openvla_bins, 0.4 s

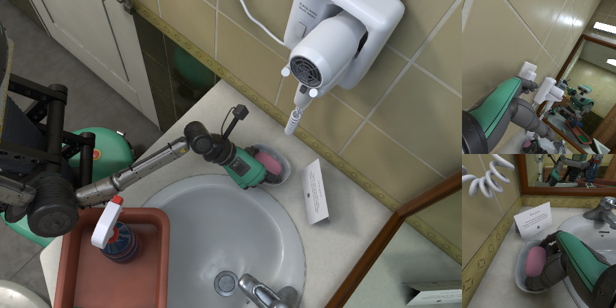R 88 28 1047, 43 -3 90, 61 75 -27, 51, tips 16 1 124, 15 90 126, 6 45 63, -10 42 56, -22 42 51. L -145 -389 669, 35 93 -9, -92 36 16, 96, tips 15 12 123, 21 -106 124, 4 -106 125, -13 -107 122, -28 -104 102. Camera 1005, 5 -37 -93

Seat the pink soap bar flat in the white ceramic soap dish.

128 124 115 128 128 128 150 128 123 128 128 133 128 128 128 129 128 128 129 128 128 128 128 128 128 128 128 128 255 128 128 128 128 128 128 128 128 128 128 128 128 128 128 128
